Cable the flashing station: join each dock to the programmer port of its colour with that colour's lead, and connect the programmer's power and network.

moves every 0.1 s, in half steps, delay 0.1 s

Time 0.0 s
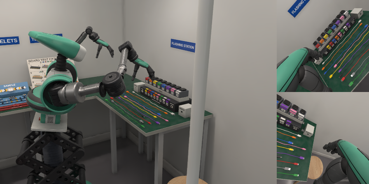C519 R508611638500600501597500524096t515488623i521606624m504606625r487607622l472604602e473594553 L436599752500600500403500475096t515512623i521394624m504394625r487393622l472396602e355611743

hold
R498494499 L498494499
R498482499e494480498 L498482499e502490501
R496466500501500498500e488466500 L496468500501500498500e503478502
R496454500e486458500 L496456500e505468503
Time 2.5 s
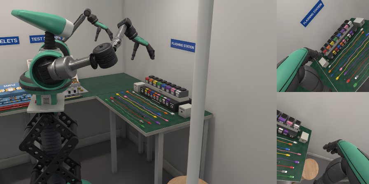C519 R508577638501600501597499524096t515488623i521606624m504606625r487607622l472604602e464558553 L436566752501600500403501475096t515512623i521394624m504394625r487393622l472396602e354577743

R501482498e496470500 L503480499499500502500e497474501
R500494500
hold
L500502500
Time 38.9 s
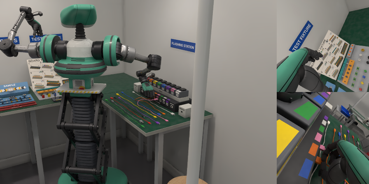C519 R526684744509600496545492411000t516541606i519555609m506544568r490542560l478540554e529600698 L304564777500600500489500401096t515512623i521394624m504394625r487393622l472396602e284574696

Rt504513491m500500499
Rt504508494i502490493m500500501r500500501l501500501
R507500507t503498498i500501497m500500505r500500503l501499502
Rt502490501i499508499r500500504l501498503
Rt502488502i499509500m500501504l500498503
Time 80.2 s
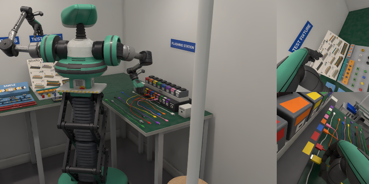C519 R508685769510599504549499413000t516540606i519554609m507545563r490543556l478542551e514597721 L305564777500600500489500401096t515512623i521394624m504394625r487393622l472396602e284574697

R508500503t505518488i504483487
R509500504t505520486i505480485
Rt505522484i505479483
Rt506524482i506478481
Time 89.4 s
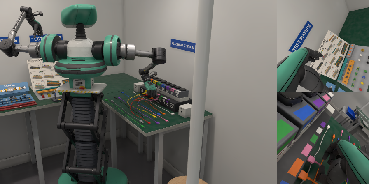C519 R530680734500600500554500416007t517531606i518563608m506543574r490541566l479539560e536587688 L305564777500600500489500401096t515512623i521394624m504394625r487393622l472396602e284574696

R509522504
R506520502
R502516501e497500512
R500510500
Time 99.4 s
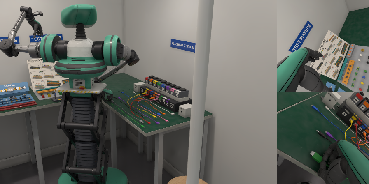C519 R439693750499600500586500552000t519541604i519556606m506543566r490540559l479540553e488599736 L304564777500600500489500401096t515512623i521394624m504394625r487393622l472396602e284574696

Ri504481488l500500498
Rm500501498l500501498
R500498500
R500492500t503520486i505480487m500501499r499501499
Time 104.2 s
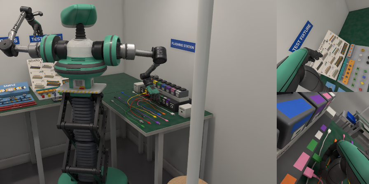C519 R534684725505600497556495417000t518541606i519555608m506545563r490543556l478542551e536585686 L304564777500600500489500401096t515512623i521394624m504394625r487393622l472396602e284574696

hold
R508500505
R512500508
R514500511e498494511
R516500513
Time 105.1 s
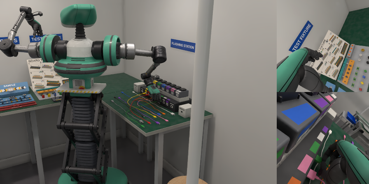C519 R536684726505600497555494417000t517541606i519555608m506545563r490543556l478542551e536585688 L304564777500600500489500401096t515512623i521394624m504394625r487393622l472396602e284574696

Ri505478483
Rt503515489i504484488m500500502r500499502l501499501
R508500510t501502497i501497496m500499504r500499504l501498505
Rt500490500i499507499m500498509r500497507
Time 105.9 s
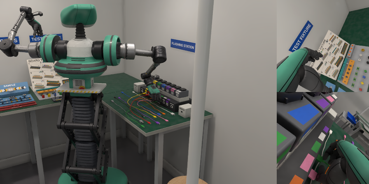C519 R536684727506600497556494417010t518529607i518564607m506544570r490540565l478540557e536585688 L304564777500600500489500401096t515512623i521394624m504394625r487393622l472396602e284574696

Rt500499500m500500504l500500502
R504502500t500501500
Ri500498500l500499501
R497500498t502502500i500497500
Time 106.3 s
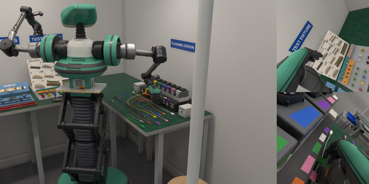C519 R537684727505600497556495417012t516528606i517567608m506544574r490540566l478540559e536584688 L305564777500600500489500401096t515512623i521394624m504394625r487393622l472396602e284574696

R496500495
R496498495t502502500i500498500l501500501
R495492497
R493482496500498500500
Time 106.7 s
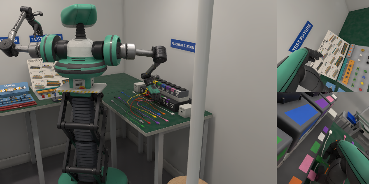C519 R536683726505600497556494417008t519530607i518564608m506544574r490540566l479539560e536584687 L305564777500600500489500401096t515512623i521394624m504394625r487393622l472396602e284574696

R490472493500492500500t499500500
R484458492500484500500
R479448491499478502500
R475442498501470503500
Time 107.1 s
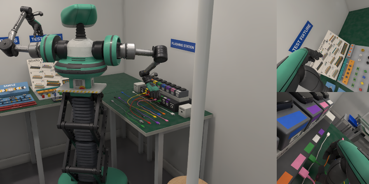C519 R533675725505600497564495423008t518530607i518564608m506544574r490540566l479539560e538582682 L304564777500600500489500401096t515512623i521394624m504394625r487393622l472396602e284574696

R474440507501464503500
R471438522499460502500
R469436533499460502500
R468436542499460502500
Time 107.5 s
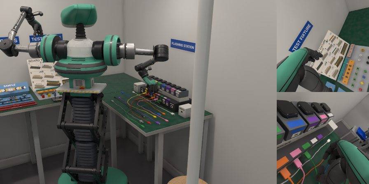C519 R527663729504600499582496443008t518530607i518564608m506544574r490540566l479539560e538579677 L304564777500600500489500401096t515512623i521394624m504394625r487393622l472396602e284574696

R468436546501460503500
R469436549501460503500
R469436549501460503500
R469436549499460502500
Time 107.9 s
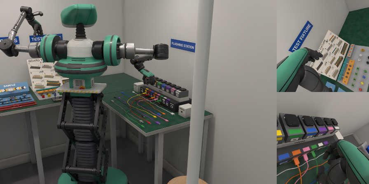C519 R521650738503600500595498468008t518530607i518564608m506544574r490540566l479539560e538578679 L304564777500600500489500401096t515512623i521394624m504394625r487393622l472396602e284574696

R469436549499460502500
R470436547501460503500
R470438547501460503500
R473444542501464503500
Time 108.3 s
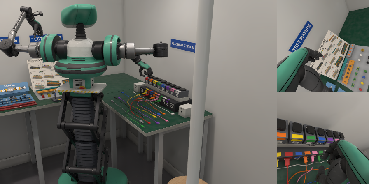C519 R514635749501600500600499499008t518530607i518564608m506544574r490540566l479539560e538576682 L304564777500600500489500401096t515512623i521394624m504394625r487393622l472396602e284574696

R476452537501468503500
R483464527502478501500
R489476517500486500500
R495488508500492500500
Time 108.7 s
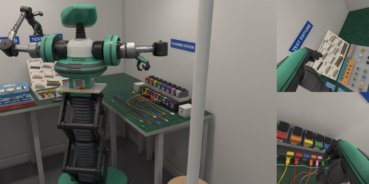C519 R511629754500600500599500513008t518530607i518564608m506544574r490540566l479539560e538574684 L304564777500600500489500401096t515512623i521394624m504394625r487393622l472396602e284574696

hold
hold
hold
B500500498
B500500491
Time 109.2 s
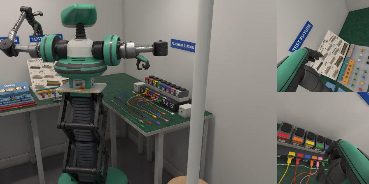C519 R510629755500600500599500514008t518530607i518564608m506544574r490540566l479539560e538574684 L305564777500600500489500401096t515512623i521394624m504394625r487393622l472396602e284574697

B500499480
B499499469
B499498458
B499498449
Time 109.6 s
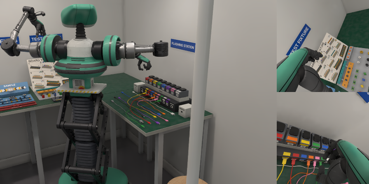C519 R517629746500600500600500506008t518530607i518564608m506544574r490540566l479539560e539574674 L314564785500600500481500402096t515512623i521394624m504394625r487393622l472396602e286574706

B499498440
B498498433
B498497426
B498497421
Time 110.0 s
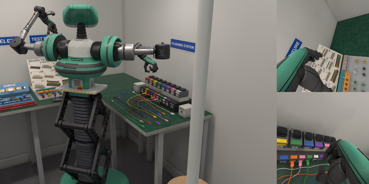C519 R530629724500600500599500488008t518530607i518564608m506544574r490540566l479539560e538574649 L337564800500600500463500407096t515512623i521394624m504394625r487393622l472396602e296574728

B498497417
B498497415
B498497414
B498497415
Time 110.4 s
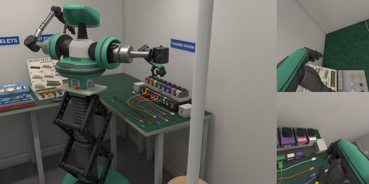C519 R539629698500600500595500468008t518530607i518564608m506544574r490540566l479539560e530574619 L366564811500600500445500416096t515512623i521394624m504394625r487393622l472396602e313574752

B498497418
B499498422
B499498426
B499498432
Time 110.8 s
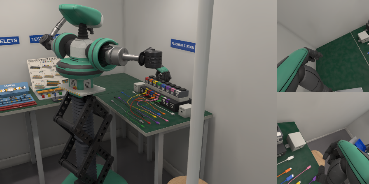C519 R543629667500600500585500447008t518530607i518564608m506544574r490540566l479539560e516574593 L400563817500600500427500431096t515512623i521394624m504394625r487393622l472396602e335574771

B498497440
B499498449
B499498459
B499499469
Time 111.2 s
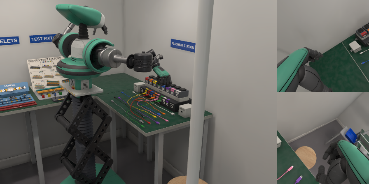C519 R541629643500600500574500433008t518530607i518564608m506544574r490540566l479539560e504574577 L427563816500600500416500445096t515512623i521394624m504394625r487393622l472396602e351574781

B499499480
B500500490
B500500494
B500500487
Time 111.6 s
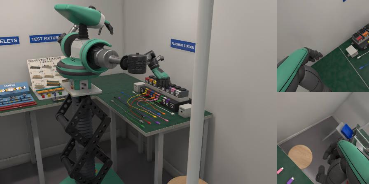C519 R539629638500600500571500430008t518530607i518564608m506544574r490540566l479539560e500574573 L432564815500600500414500448096t515512623i521394624m504394625r487393622l472396602e356574783

B501499476
B501499464
B501498455
B500498445
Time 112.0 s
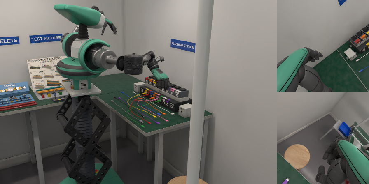C519 R537629626500600500565500424008t518530607i518564608m506544574r490540566l479539560e491574565 L447564812500600500410500457096t515512623i521394624m504394625r487393622l472396602e367574787

B501497437
B501497429
B501497424
B501497419
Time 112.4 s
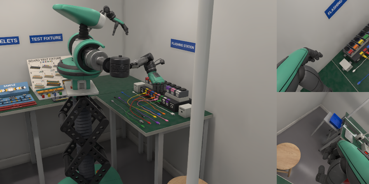C519 R527629602500600500549500413008t518530607i518564608m506544574r490540566l479539560e471574551 L475564802500600500403500475096t515512623i521394624m504394625r487393622l472396602e392574793

B501497416
B502497415
B501497415
B501497416
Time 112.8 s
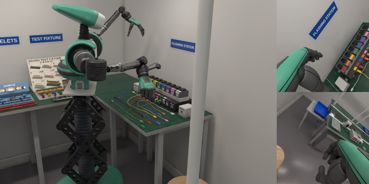C519 R512629579500600500530500404008t518530607i518564608m506544574r490540566l479539560e443574540 L502564786500600500400500495096t515512623i521394624m504394625r487393622l472396602e423574793

B501496418
B501497423
B501497429
B501498437
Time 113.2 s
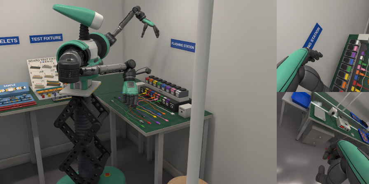C519 R491629557500600500507500400008t518530607i518564608m506544574r490540566l479539560e415574535 L528564761500600500402500518096t515512623i521394624m504394625r487393622l472396602e452574787

B501498445
B501498454
B501498463
B501499474
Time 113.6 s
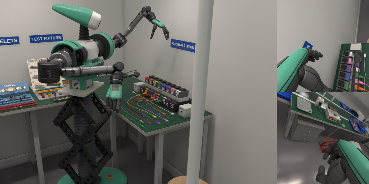C519 R473629546500600500491500400008t518530607i518564608m506544574r490540566l479539560e398574535 L542564741500600500406500533096t515512623i521394624m504394625r487393622l472396602e468574780

B500500485
hold
hold
hold
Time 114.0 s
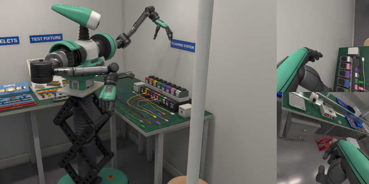C519 R470629544500600500488500401008t518530607i518564608m506544574r490540566l479539560e395574536 L544564737500600500407500536096t515512623i521394624m504394625r487393622l472396602e472574778

hold
hold
hold
Li499500500m500505500r500501500
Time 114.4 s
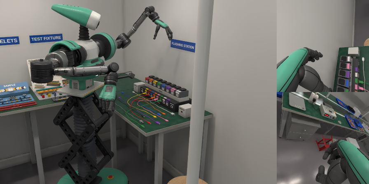C519 R470629544500600500488500401008t518530607i518564608m506544574r490540566l479539560e395574536 L544564737500600500407500536096t515512623i521394624m504394625r487393622l472396602e471574778

Li497500500m500529496r500518501l500505503
Li496500500m501553477r501547490l503533506
Li495500500m502552460r502562461l507560489
Lm502530456r502543450l507556460
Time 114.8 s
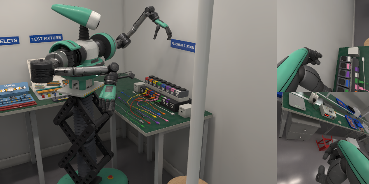C519 R470629544500600500488500401008t518530607i518564608m506544574r490540566l479539560e395574536 L544564738500600500407500536080t515512623i518395624m505438612r488429617l474418609e471574778

Lr501517458l502528455
Lm500501489
Lm500501497r501500494l501500492
Lr501500498l501500498
